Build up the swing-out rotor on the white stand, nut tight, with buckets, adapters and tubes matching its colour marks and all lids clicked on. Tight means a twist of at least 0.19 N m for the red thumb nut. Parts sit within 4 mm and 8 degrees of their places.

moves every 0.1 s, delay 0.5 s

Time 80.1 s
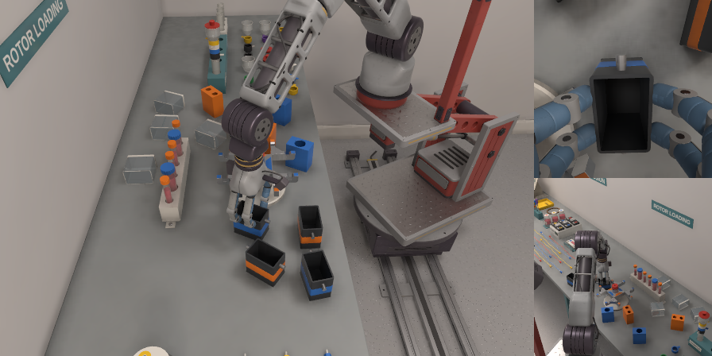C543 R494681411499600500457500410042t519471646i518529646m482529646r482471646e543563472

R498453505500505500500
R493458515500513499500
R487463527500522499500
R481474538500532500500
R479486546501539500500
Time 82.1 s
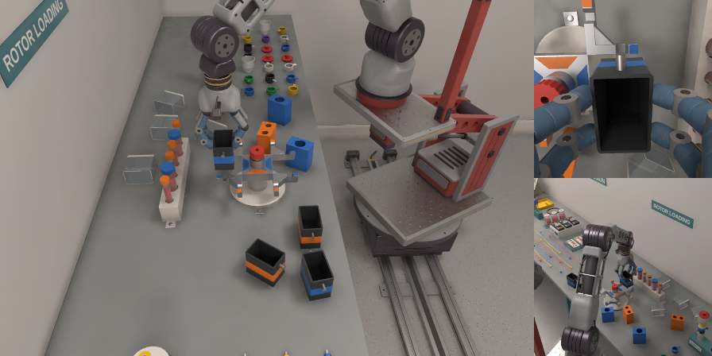C543 R476655448499600500400499496042t519471646i518529646m482529646r482471646e543545498

R500524500
R500519500
R500513500
R500509500
R500507501
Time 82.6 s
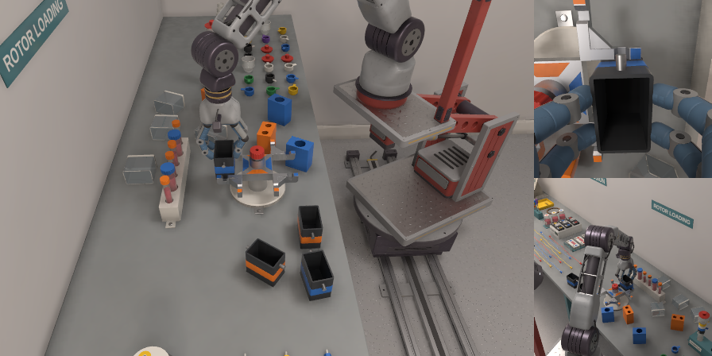C543 R476665448500600500400500497042t519471646i518529646m482529646r482471646e540548495

R500504501
R500501500
hold
hold
R500500500t500508498i500488497m500488497r500512497
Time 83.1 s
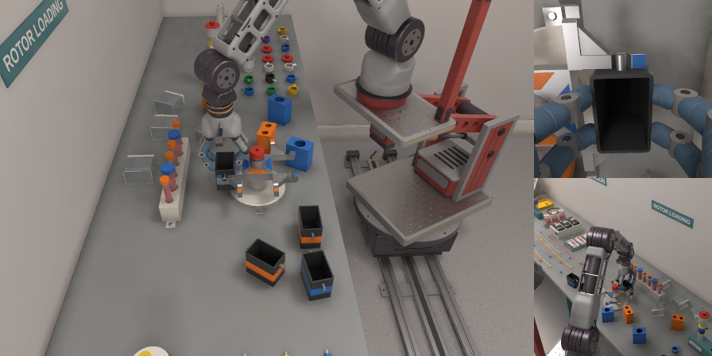C543 R476673448500600500400500496042t519471646i518529646m482529646r482471646e537552493

R499500500t500499500i500499500m500499500r500501500
Ri500501500m500501500r500499500
hold
Rt500500499i500501500m500501500r500500499
Rt500499500
Rt500497500i500503500m500503500r500497500
hold
